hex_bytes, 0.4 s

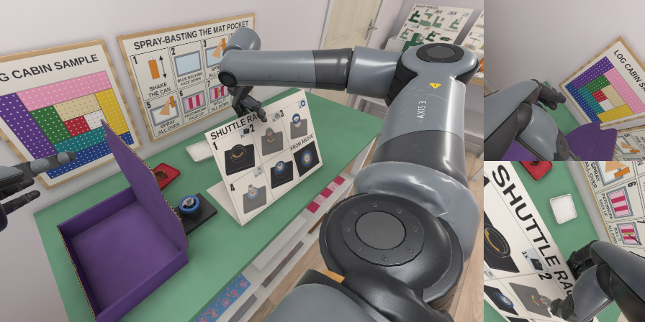R 48 360 600, 61 79 -3, -61 49 63, 30, tips 17 24 123, 26 71 124, 6 69 124, -14 66 121. L -328 254 268, 20 32 93, 90 -43 -4, 96, tips 17 13 122, 29 -106 123, 6 -107 125, -18 -107 121. Base. Camera 603, 0 66 75, 100 0 0

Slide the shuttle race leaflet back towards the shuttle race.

7FD8037D3800800800A298018118007F77D18078008008007F48027FB800800800800800800000800800800800800800800800800800800800800800800
